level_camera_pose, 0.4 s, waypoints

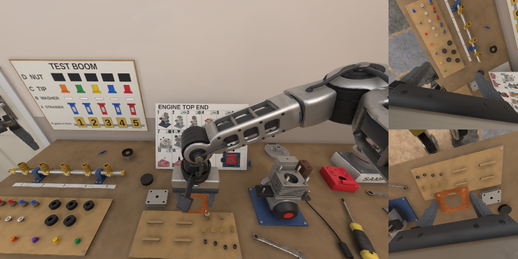R 3 402 237, -1 100 0, -100 -1 2, 75. L -415 225 220, -15 96 25, 63 -10 77, 110. Base. Camera 536, 0 55 83, 100 0 0
R501601309499600500400499502075 L396556305485596525563490577110 B500500500

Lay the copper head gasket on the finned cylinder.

R537584316500600500400500502065
